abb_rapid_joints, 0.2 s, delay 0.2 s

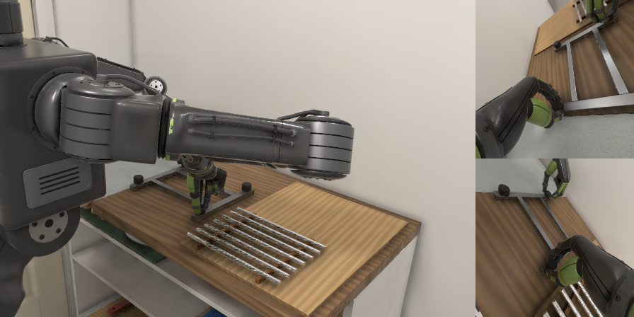R joints 81 44 -106 132 33 -64 76, 380 -79 34, 0 1 -100, 89 46 0, 19, tips 16 31 124, 24 64 126, 7 64 126, -10 43 56, -22 42 51. L joints 86 40 -105 78 117 -42 -45, 552 152 32, 0 1 -100, -37 93 1, 18, tips 16 -30 124, 24 -63 125, 6 -64 125, -10 -43 56, -22 -42 51. Torso joints 403. Base. Camera -285 -731 524, 72 59 -37, 65 -76 4
T_ROB_R: MoveAbsJ [81.1,44.3,-106.4,131.9,32.9,-63.9,76.1], vmax, fine, tool0;
T_ROB_R: g_MoveTo 18.5;
T_ROB_R: Set_thumb [15.7,30.6,123.7];
T_ROB_R: Set_index [24.4,63.7,125.6];
T_ROB_R: Set_middle [6.8,64.4,125.7];
T_ROB_R: Set_ring [-10.1,42.6,55.9];
T_ROB_R: Set_little [-21.9,42.1,50.8];
T_ROB_L: MoveAbsJ [86.1,40.3,-105.1,78.2,116.7,-42.3,-44.8], vmax, fine, tool0;
T_ROB_L: g_MoveTo 18.5;
T_ROB_L: Set_thumb [16.3,-30.3,124.2];
T_ROB_L: Set_index [24.1,-63.4,125.5];
T_ROB_L: Set_middle [6.1,-64.1,125.3];
T_ROB_L: Set_ring [-10.2,-42.8,55.8];
T_ROB_L: Set_little [-22.0,-42.1,50.9];
Set_torso [403.3];
Set_base [0.0,0.0,0.0];

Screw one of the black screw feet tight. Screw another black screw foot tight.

T_ROB_R: MoveAbsJ [75.1,27.6,-100.7,128.3,36.5,-103.5,118.3], vmax, fine, tool0;
T_ROB_R: g_MoveTo 3.7;
T_ROB_R: Set_thumb [17.3,39.8,121.4];
T_ROB_R: Set_index [22.5,57.1,123.7];
T_ROB_R: Set_middle [6.1,58.2,123.1];
T_ROB_R: Set_ring [-10.6,42.1,56.5];
T_ROB_R: Set_little [-21.3,41.3,51.0];
T_ROB_L: MoveAbsJ [80.7,28.4,-95.3,52.9,127.3,-73.4,-88.8], vmax, fine, tool0;
T_ROB_L: g_MoveTo 3.3;
T_ROB_L: Set_thumb [13.7,-38.8,121.7];
T_ROB_L: Set_index [23.1,-56.0,123.5];
T_ROB_L: Set_middle [6.0,-57.3,122.7];
T_ROB_L: Set_ring [-10.7,-42.2,56.2];
T_ROB_L: Set_little [-21.6,-42.1,51.0];
Set_torso [404.8];
Set_base [0.1,0.0,0.0];
